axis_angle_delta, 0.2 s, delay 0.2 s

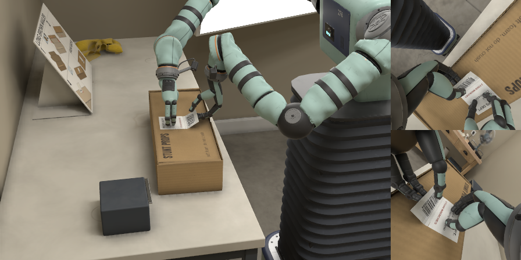R 574 44 104, 0 1 -100, 19 98 1, 20, tips 14 22 104, 18 54 104, 3 56 104. L 504 43 120, 77 -7 -64, 64 4 77, 18, tips 13 -24 104, 18 -55 105, 4 -55 105. Base. Camera 737 1371 818, -15 -86 -49, -98 17 0

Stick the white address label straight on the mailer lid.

right position: 0.0 0.1 -0.6; rotation: 0.79 0.58 0.20 0.2; gripper: 1.0; thumb: -0.1 0.7 -0.1; index: 0.0 -0.2 0.0; middle: 0.0 -0.2 0.0
left position: -1.5 0.1 0.0; rotation: -0.31 0.92 -0.24 0.1; gripper: 1.8; thumb: 0.0 0.1 0.0; index: 0.0 0.0 0.0; middle: 0.0 0.0 0.0
base: 0.0 0.0 0.0
